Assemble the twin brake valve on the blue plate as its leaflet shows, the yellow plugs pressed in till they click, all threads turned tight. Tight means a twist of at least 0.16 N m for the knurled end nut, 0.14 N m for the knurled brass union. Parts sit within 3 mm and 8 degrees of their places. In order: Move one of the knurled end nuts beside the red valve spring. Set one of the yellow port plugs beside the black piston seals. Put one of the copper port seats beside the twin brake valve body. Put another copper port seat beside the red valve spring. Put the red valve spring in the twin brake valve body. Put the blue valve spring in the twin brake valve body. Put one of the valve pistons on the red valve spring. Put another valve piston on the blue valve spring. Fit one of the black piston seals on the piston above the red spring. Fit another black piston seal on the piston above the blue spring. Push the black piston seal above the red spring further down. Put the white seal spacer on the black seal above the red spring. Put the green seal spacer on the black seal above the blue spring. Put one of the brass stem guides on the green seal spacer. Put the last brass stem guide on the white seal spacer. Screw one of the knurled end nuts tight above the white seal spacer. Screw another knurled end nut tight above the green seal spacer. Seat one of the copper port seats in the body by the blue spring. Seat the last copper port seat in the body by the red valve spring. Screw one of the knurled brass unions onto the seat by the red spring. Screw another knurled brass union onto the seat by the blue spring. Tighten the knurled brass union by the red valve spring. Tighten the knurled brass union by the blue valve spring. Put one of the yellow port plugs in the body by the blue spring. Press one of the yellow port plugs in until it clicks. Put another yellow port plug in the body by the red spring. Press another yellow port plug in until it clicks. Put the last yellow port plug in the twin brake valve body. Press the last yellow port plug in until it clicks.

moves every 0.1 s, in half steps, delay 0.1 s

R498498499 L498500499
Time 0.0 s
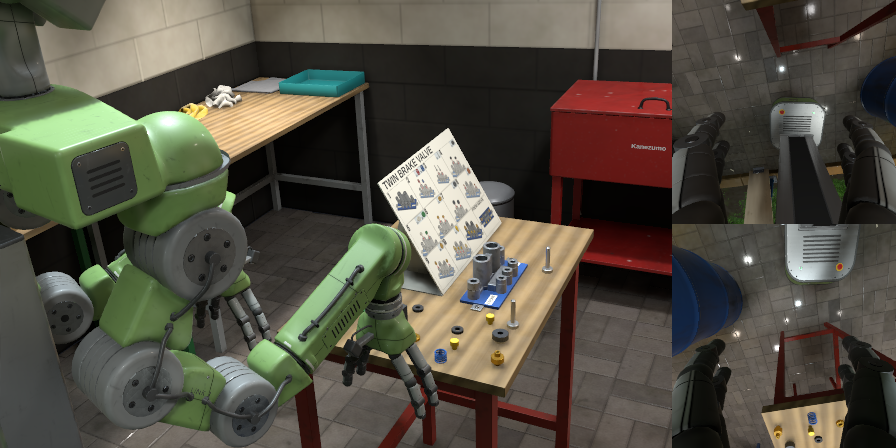C525 R509696498500600500423500564126t518426647i518574647m482574647r482426647e455661450 L437696552500600500577500436126t518574647i518426647m482426647r482574647e376654510

B501502500
B503506500
R498500499 L498498499 B507511499
B511517498
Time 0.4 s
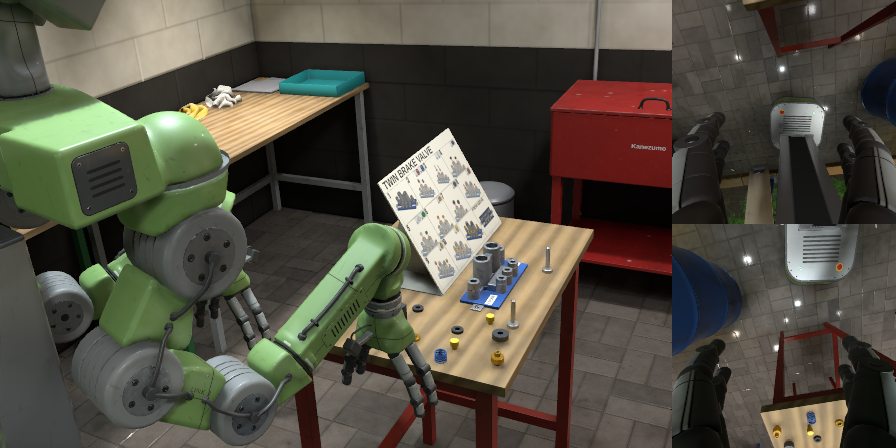C525 R508696499500600500423500564126t518426647i518574647m482574647r482426647e455661451 L436696553500600500577500436126t518574647i518426647m482426647r482574647e375654511

B515523498
B518528498
B521533497
B523538497
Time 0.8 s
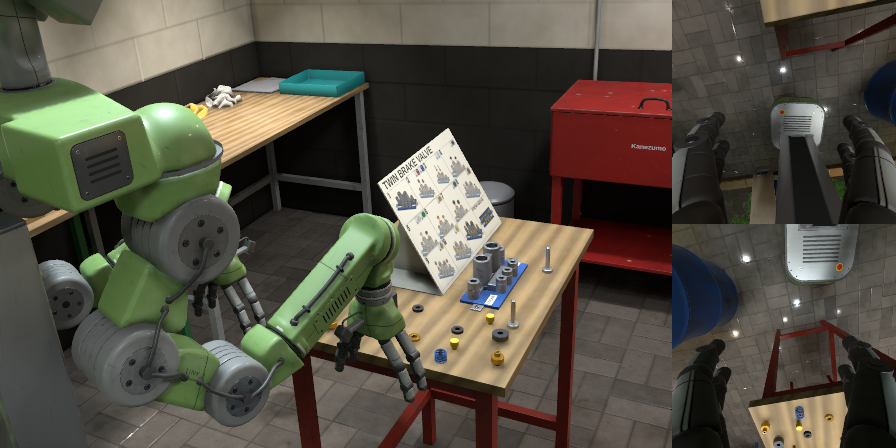C525 R505696510500600500423500564126t518426647i518574647m482574647r482426647e451661461 L433696565500600500576500435126t518574647i518426647m482426647r482574647e372654522

B526542497
B529546496
B532550496
B533553496
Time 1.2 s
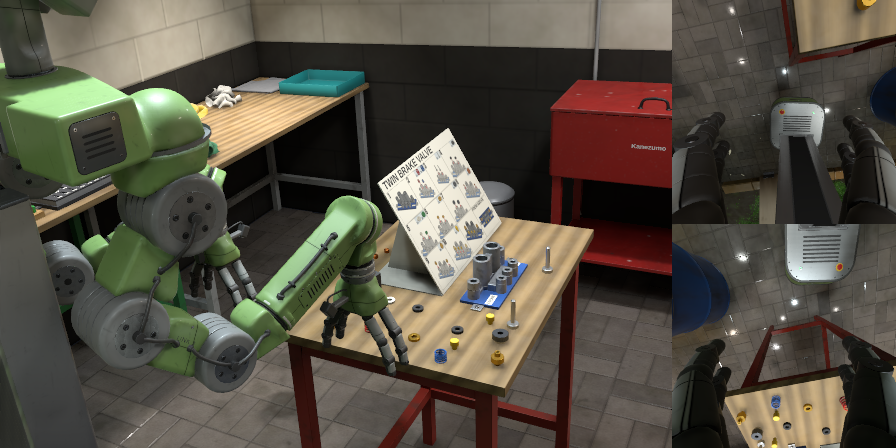C525 R499696530500600500424500565126t518426647i518574647m482574647r482426647e445661481 L428696585500600500576500434126t518574647i518426647m482426647r482574647e366654542

B535556496
B537558495
B538560495
B538561495
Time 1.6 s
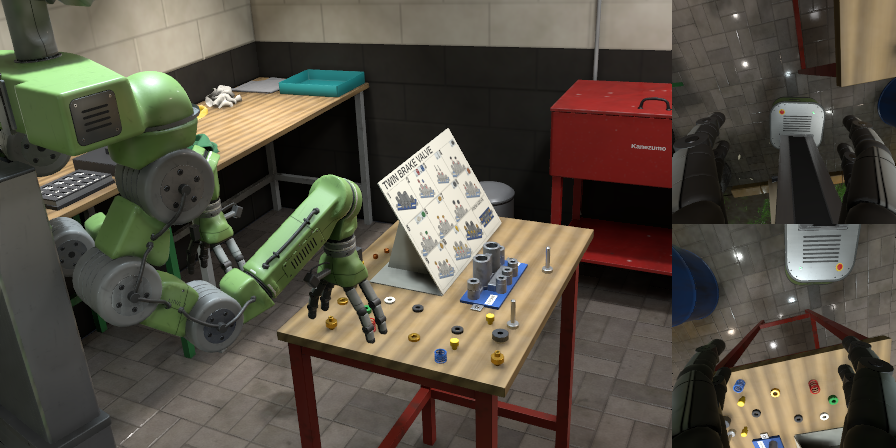C525 R491696556500600500425500566126t518426647i518574647m482574647r482426647e437661507 L420696613500600500575500433126t518574647i518426647m482426647r482574647e359654569

B539562495
B539562495
B539562495
B538561495
